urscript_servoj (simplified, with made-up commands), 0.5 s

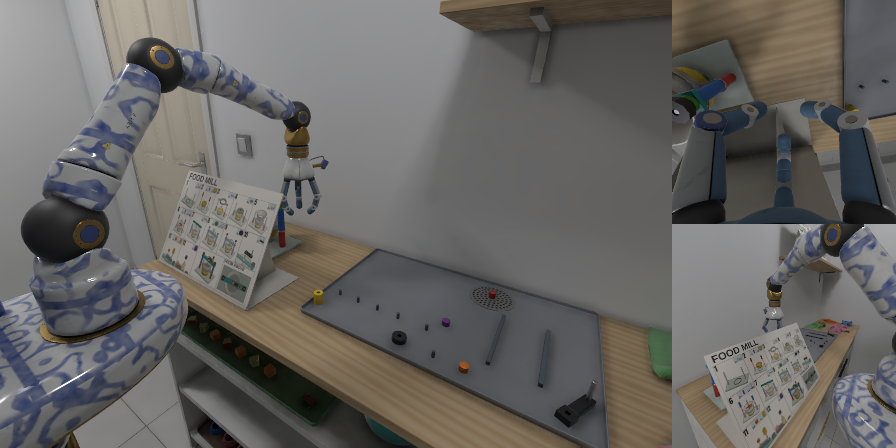R joints -14 35 -30 84 19 65 115, 574 -56 189, 1 1 -100, -71 -71 -1, 44, tips 0 -30 146, 26 15 146, -26 15 147. Torso joints 579. Base. Camera -93 -647 504, 76 53 -38, 57 -82 0
servoj([-0.2389, 0.6180, -0.5239, 1.4746, 0.3345, 1.1325, 2.0123])
rq_move(175)
set_thumb([0.000, -0.030, 0.146])
set_index([0.026, 0.015, 0.146])
set_middle([-0.026, 0.015, 0.147])
set_torso([0.579])
set_base([0.000, 0.000, 0.0000])

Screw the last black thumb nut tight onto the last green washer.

servoj([-0.0197, 0.6523, -0.5785, 1.5844, 0.3973, 1.0262, 1.9133])
set_base([0.000, 0.000, 0.0002])
